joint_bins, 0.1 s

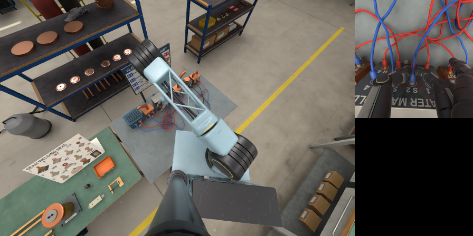R joints -51 69 -19 103 -94 -19 3, 573 372 124, 8 10 -99, -74 67 0, 2, tips 0 -16 177, 30 95 176, 0 10 179, -30 95 176. Torso joints 898. Base. Head 5 68. Camera -3 209 1174, 38 4 -92, 10 -100 0

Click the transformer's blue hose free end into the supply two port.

128 128 128 128 128 128 128 24 128 123 129 128 133 124 128 135 129 128 132 126 128 128 128 128 128 128
